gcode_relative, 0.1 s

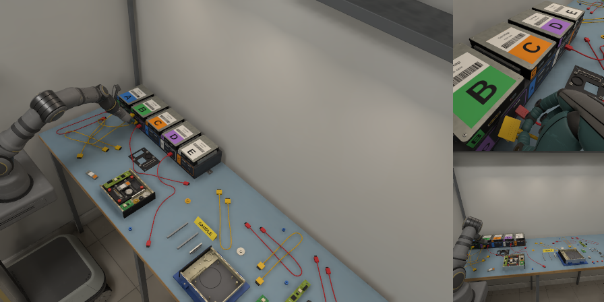R 615 62 73, 46 40 -79, 15 -92 -37, 0, tips 16 31 91, 18 43 92, 5 38 55. Base. Camera -26 -1078 1203, 54 45 -72, 71 -70 10

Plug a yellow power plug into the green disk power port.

G91 G1 X0.7 Y0.0 Z-0.4 A0.0 B0.0 C0.0 S0.5
